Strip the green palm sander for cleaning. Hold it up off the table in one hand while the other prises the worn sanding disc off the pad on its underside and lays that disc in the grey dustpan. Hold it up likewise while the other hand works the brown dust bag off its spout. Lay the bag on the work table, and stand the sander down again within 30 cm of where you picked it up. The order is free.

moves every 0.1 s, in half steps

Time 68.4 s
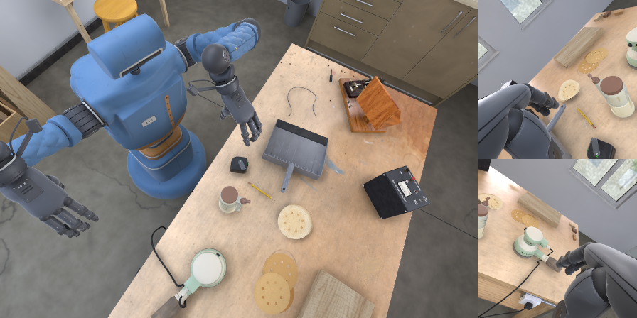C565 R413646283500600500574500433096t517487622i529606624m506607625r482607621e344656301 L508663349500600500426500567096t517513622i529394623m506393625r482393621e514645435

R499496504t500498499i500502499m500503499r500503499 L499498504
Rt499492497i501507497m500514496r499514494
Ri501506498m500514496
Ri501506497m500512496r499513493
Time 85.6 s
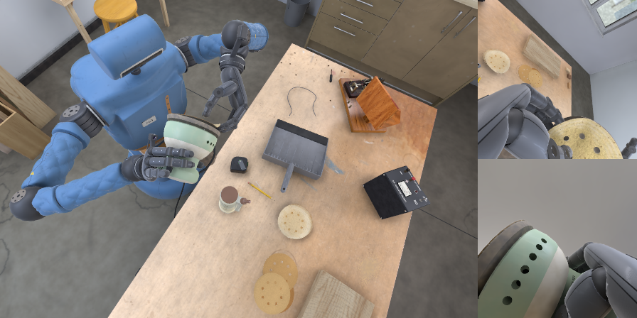C565 R482622304597479491477406474069t514482620i526575628m506560624r479633608e370673289 L493621330440508420431444546026t517474624i525432625m506432625r485431621e521652439

L484502503513476507500
L488502502510484505500
L495500504505492503500
Li500501500
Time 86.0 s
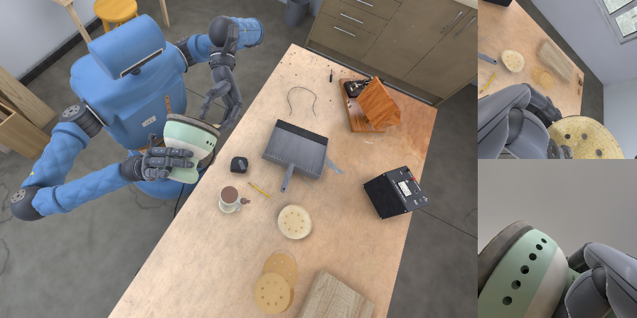C565 R481622304597479491477406474069t514482620i526575628m506560624r479633608e370673289 L491622329448511415429439535026t517474624i525431625m506432625r485431621e518647439

hold
hold
hold
hold
R497490503
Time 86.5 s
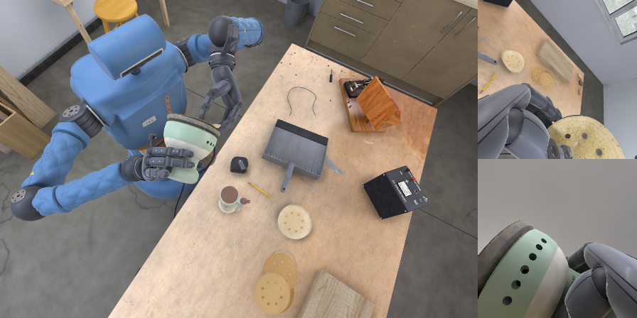C565 R482622304597479491477406474069t514482620i526575628m506560624r479633608e370673289 L491622330448511415429439535026t517474624i525432625m506432625r485431621e518647439

R497488503
hold
hold
hold
L499498503t500497500i500504500m500503500r500503500
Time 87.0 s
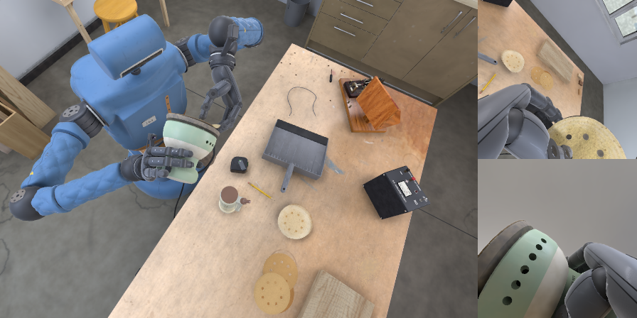C565 R481621304597479491477406474069t514482620i526575628m506560624r479633608e370672289 L491622329448511415429439535026t517474624i525432625m506432625r485432621e518647439

R499492504504500499500 L501498502t500495500i499507500m500505500r500505500
L503500501t500495500m500505500r500505500
L503502503t500495500i499507500m500506500r500505500
L501502504t500495500i499507500m500505500r500505500
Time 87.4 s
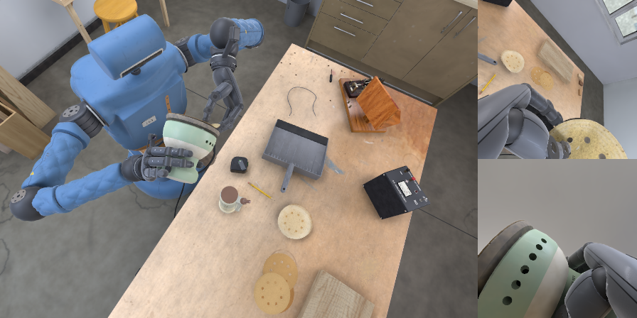C565 R481621304597478491477406474069t514482620i526575628m506560624r479633608e370673289 L492623329448511415429439535012t517468624i525440625m506439625r486438621e518648438

L501500502t500495500i499508499m500506500r500505500
L503500501t500495500i499508499m500506500r500506500
Lt500495500m500506500r500506500
Lt500499500i500501500m500503500r501506500
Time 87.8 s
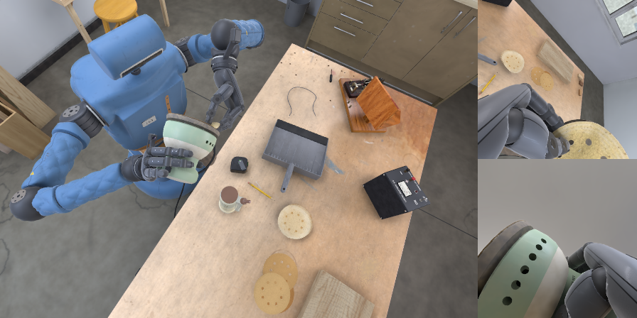C565 R481621304597478491477406474069t514482620i526575628m506560624r479633608e370673289 L493623329448511415429439535002t517464624i524446625m506446625r487445621e518648438

L499498504t500493497i500504498m500501499r501507500
Lt501487495i499508497m500501498
Lt502483494i499510496m500503498
Lt502484494
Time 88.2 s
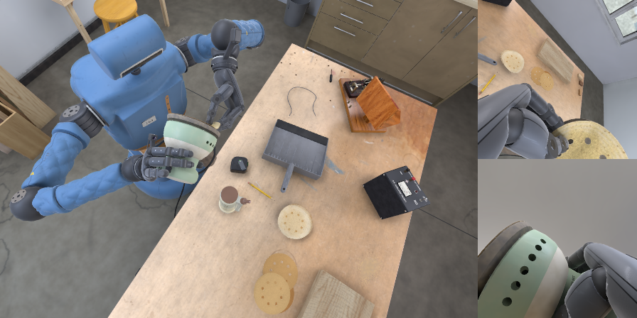C565 R481622304597478491477406475069t514482620i526575628m506560624r479633608e370673289 L493623329448511415429439535000t517462623i524448625m506448623r487450622e518648438

Lt502484494i499510496r500504498
L497496505m500502499
L497496509
L496492514
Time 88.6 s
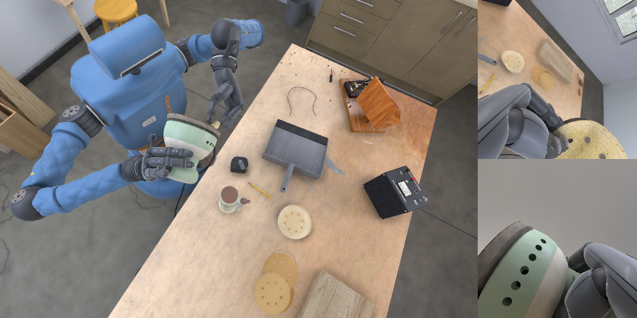C565 R481622304597478491477406475069t514482620i526575628m506560624r479633608e370673289 L492623329448511415429439535000t517462623i524448625m506448623r487451621e518648439

L495488518
L495484525
L496480533
L494476540e501492523
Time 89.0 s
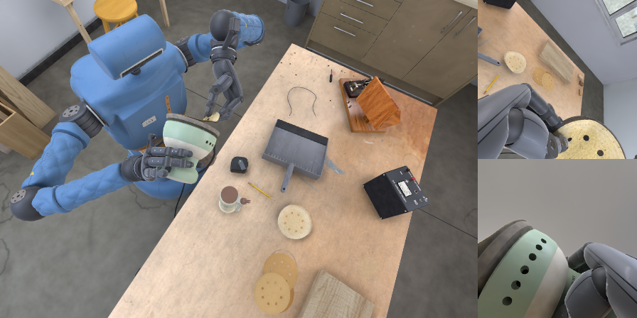C565 R481621304597478491477406474069t514482620i526575628m506560624r479633608e370673289 L492620334448511415429439535000t517461623i524448625m506449623r487452621e519647441

R499492504 L496472547500500500500
L498472555
L498472555
L500476546
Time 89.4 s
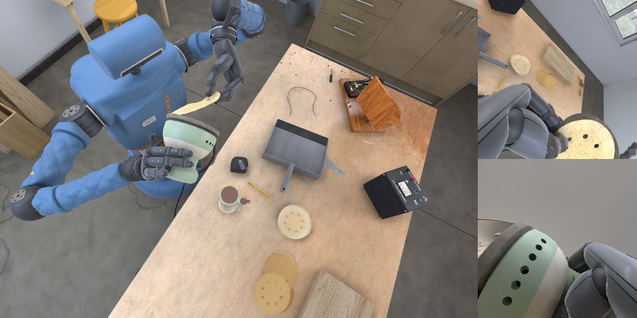C565 R481621304597478491477406474069t514482620i526575628m506560624r479633608e370673289 L492615345448511415429439535000t517461623i524448624m506449623r487452621e519645448

L500482534
L498488521
hold
hold
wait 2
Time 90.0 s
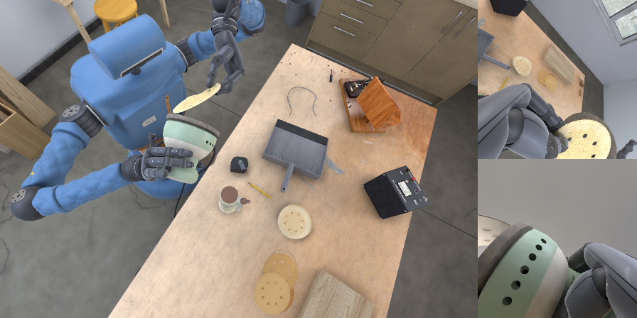C565 R481621304597478491477406474069t514482620i526575628m506560624r479633608e370673289 L492613348448511415429439535000t517461623i524448624m506449623r487452621e519645451

hold
L499498503
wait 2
Lr500501500
hold
L500498506
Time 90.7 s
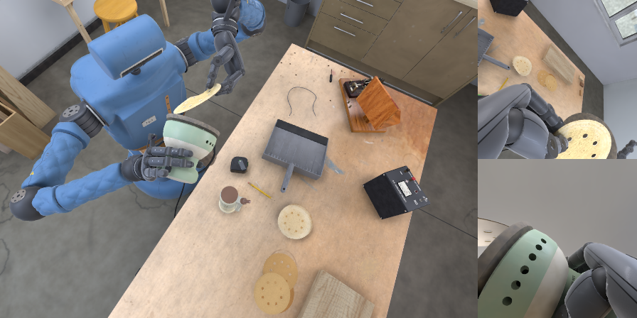C565 R481621304597478491477406474069t514482620i526575628m506560624r479633608e370673289 L492613348448511415429439535000t517461623i524448624m506449623r487451621e519645451

L509508508503498501500
L523520512505496503500t502485495m500502499r500503499
L543536518510494505500
L561552521515490508500
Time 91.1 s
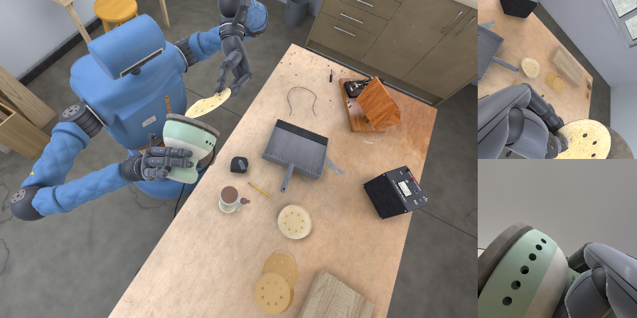C565 R481621304597478491477406474069t514482620i526575628m506560624r479633608e370673289 L499620350451515414430435529000t517462623i524448624m506449623r487452621e521648453

L570564524519488509500e520528523
L574566527519488509500e519528526
R501492504505498503500 L575568527519488509500e519532521
R505494503504494507500 L577568526519488509500e518532517
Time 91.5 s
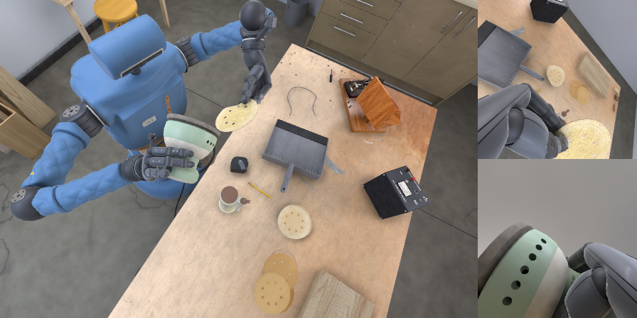C565 R482622304598480492478406474069t514482620i526575628m506560624r479633608e370673289 L517636355458524413433427512000t517461623i524448624m506449623r487452621e526654459

R510500499504490511500 L577568526521488508500e515528514
R514504498505486515500 L575568527519488509500
R516504499506482519500 L577568524519488509500
R518504498507482521500 L577568524519488509500
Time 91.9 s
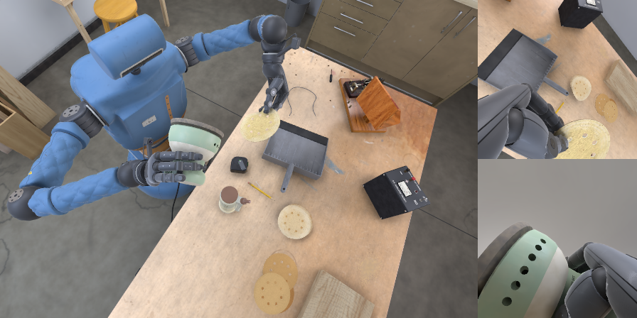C565 R486625303600492504493404472069t514482620i526575628m506560624r479633608e368672289 L534652360464535414438422495000t517461623i524448624m506449623r487452621e529661463

R518504498505482522500e503496501 L577568524519488509500
R518506498504482520500e503494501 L575568525521488508500
R520506496506482519500e509494501 L577568524521488508500
R520504498505482522500e515498500 L575564525519488509500
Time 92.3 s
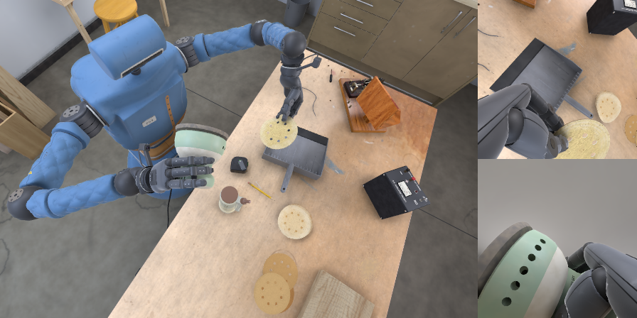C565 R491628303598506517511405471069t514482620i526575628m506560624r479633608e369672289 L552668365468546417444420477000t517461623i524448624m506449623r487452621e531666463

R520506498505480522500e521500500 L575570525519488509500
R518504498504480520500e521498500 L572572521519488509500
R518506498505482522500e527502498 L567578519519486509500
R520502498505482522500 L560578519519486507500e505520469
